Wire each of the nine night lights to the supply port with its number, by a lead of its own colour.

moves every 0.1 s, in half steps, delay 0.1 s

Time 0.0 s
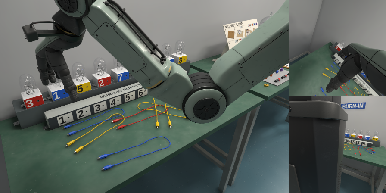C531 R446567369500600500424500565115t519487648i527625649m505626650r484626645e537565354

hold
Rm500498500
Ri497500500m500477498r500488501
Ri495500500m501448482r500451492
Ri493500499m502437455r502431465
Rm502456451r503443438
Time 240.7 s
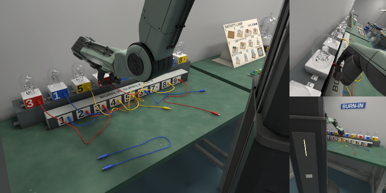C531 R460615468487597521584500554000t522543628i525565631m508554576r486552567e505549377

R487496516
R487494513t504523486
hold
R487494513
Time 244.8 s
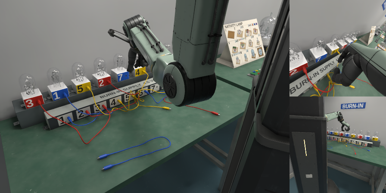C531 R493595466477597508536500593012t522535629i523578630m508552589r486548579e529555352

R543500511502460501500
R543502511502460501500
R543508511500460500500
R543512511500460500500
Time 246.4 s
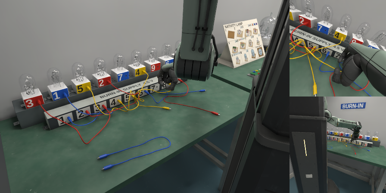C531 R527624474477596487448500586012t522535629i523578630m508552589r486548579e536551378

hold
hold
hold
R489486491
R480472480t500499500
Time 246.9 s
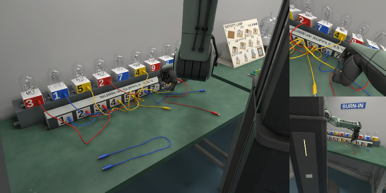C531 R527624474478597487449500586012t522535629i523578630m508552589r486548579e536551378

R470466469499504502500
R463466465497510505500t500498500i500502500
R459476460495520508500
R458486459495526511500
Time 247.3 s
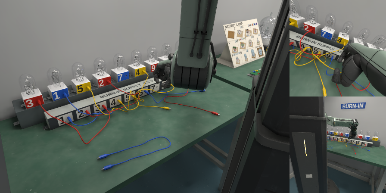C531 R519616466474596487456500590014t522533629i523580630m508552589r486548579e532554365

R462494463495526511500t500499500i499501500
R471498472496520509500t500499500
R485500483498512506500i500501500
hold
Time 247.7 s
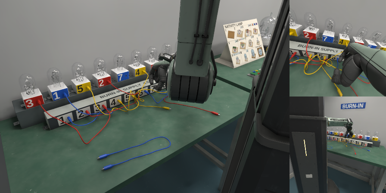C531 R512615460466594489470500595015t522532629i523581631m508552589r486548579e529555355

hold
R501500503
hold
hold
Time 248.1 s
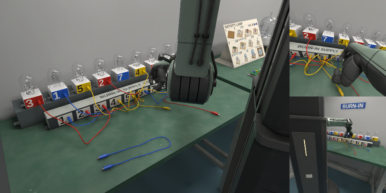C531 R512615460466593490471500596016t522532629i523581631m508552589r486548579e529555354

R489502495t500501500i500499500
R479504491t500503499i500497499m500500498r500500499
R478506490t500502500i500497500m500501500r500500501
R480510490t500502499i500498499r501500500
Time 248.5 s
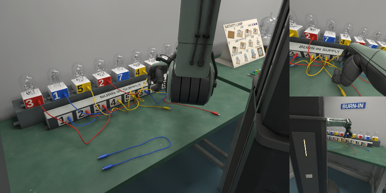C531 R509616459466593490471500596013t522534628i523579630m508552588r486548579e529555353

R487516494t500499500i500499500m500500501r500500501
R494516498t500499500i500499500
R498510499t501502499i501496499m500500498r500500498
Rt500500501i500499500m500500501r501500500
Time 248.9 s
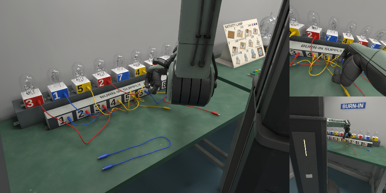C531 R507619458466593489471500596012t522534628i524577630m508552589r486548579e529555352

Rt500500501i500501501m500500501r500500501
Rt500500501i500500501r500500501
Rt500504500i500496500
Rt500505500i500495500
Ri501495500
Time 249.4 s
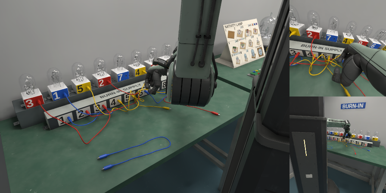C531 R507619457466593490471500596007t522538629i524574630m508552590r487548580e529555352

Ri501495500
Rt500501500i501495500
Rt500502500i500495500
Rt500503500i500495500
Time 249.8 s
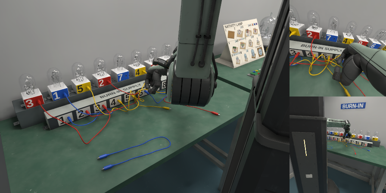C531 R507619457466593490471500596001t523540629i525568631m508552590r487548580e529555352

Rt500504500i501495500
Rt500505500i501495500
Rt500505500i501495499
Rt500505500i500496499
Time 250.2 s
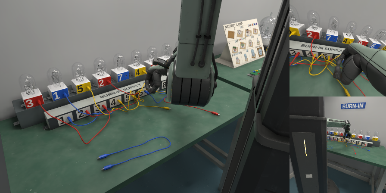C531 R507619458466593490471500596000t523544629i526563631m508552590r487548580e529555352

Rt500505499
Rt500502498i500498498
Rt500505497i501495497m500500498r500500498
R502498501t501508495i502492495m500499496r500500496
R509486508499498497500t501509495i502491495
R516474515500498496500m500500496r500500496
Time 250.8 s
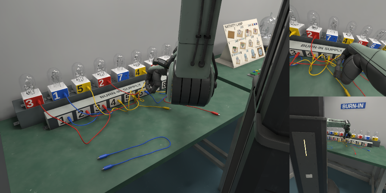C531 R507619458466593490471500596000t522546629i526562631m508552587r487548578e529555352

R521466519502498494500m500500496r500500497
R524464518502498494500m500500496r500500497
R525462521502498494500m500500496r500501497
R525462521502498494500m500500496r500501497
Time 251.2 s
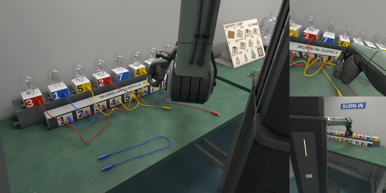C531 R512612461470595490469500595000t523546629i526562631m508552582r487548573e529555355

R526466522503498492500m500500496r500501497
R527468525503498492500m500501497r500501497
R529470526502498494500
R531472525502498494500m500502499r500501498
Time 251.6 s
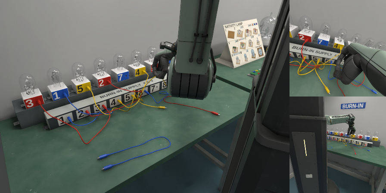C531 R518604466475596492468500595000t523546629i526562631m508552577r487550569e530555360

R535476527502500494500m500501499r499502499
R534480529502500494500
R534482529502500494500
R534486529500500496500
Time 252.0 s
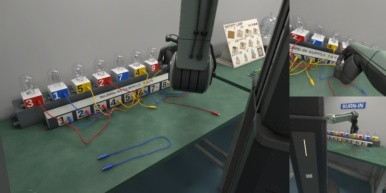C531 R526599473480598493467500594000t523546629i526562631m508554576r486552568e533554368

R535488530500500496500
R537488531502500494500
R535490530502500494500
R534490529503500495500
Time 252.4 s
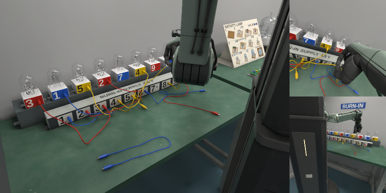C531 R533596479483598493467501594000t523546629i526562631m508554576r486552568e535552374

R532490528503500495500
R528490523
R517494514
R505498503501500498500
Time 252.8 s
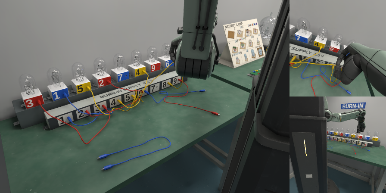C531 R541594485486599495467500594000t523546629i526562631m508554576r486552568e537551380

R500498500
hold
hold
hold
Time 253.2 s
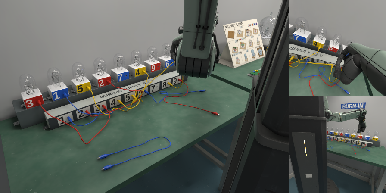C531 R541594486487599495467500594000t523546629i526562631m508554576r486552568e538551381

hold
Re501506503
R500498500e501512506
Re501518506
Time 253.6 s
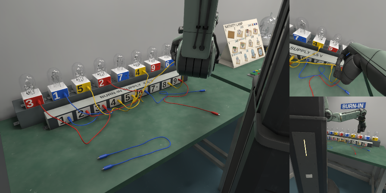C531 R541594486487599495467500594000t523546629i526562631m508554576r486552568e538551381

Re503524507
Re502528508
Re503532509
Re504534512
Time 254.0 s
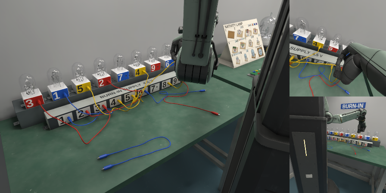C531 R541594486487599496467500594000t523546629i526562631m508554576r486552568e538556382

Re504536512
Re503536514
Re505536515
Re505534515
